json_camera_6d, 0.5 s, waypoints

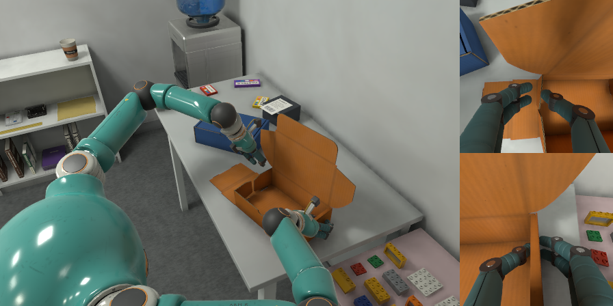R 265 203 1050, 65 15 75, 62 46 -63, 5, tips 0 -11 143, 12 11 145, -12 11 145. L 91 25 1161, 46 55 70, 56 43 -71, 13, tips 0 16 146, 12 -14 147, -12 -15 147. Base. Camera 855, -4 -79 -62
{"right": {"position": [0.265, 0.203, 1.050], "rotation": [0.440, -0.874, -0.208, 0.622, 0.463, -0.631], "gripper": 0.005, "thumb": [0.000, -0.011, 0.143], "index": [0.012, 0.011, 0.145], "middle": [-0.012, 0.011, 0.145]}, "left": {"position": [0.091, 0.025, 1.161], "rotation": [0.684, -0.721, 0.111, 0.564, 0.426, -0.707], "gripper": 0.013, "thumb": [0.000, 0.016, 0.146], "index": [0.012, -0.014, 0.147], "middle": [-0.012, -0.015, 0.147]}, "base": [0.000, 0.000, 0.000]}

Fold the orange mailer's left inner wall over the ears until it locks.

{"right": {"position": [0.267, 0.211, 1.055], "rotation": [0.413, -0.880, -0.236, 0.612, 0.460, -0.643], "gripper": 0.000, "thumb": [0.000, -0.005, 0.141], "index": [0.012, 0.006, 0.143], "middle": [-0.012, 0.006, 0.143]}, "left": {"position": [0.018, 0.005, 1.210], "rotation": [0.769, -0.478, 0.424, 0.556, 0.174, -0.813], "gripper": 0.014, "thumb": [0.000, 0.016, 0.145], "index": [0.012, -0.014, 0.147], "middle": [-0.012, -0.014, 0.146]}, "base": [0.000, 0.000, 0.000]}
